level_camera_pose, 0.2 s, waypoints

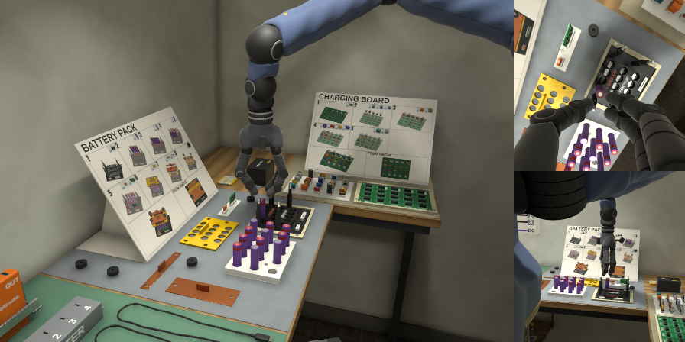R 19 412 966, 3 100 0, 100 -3 7, 18, tips 0 -21 177, 15 20 178, -15 20 178. Base. Camera 1320, 0 35 94, 100 -1 0
R505603491503600500600497507018t500500500i500500500m500500500 B500500500

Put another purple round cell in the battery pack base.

R508600482502600501599498512018t500501500
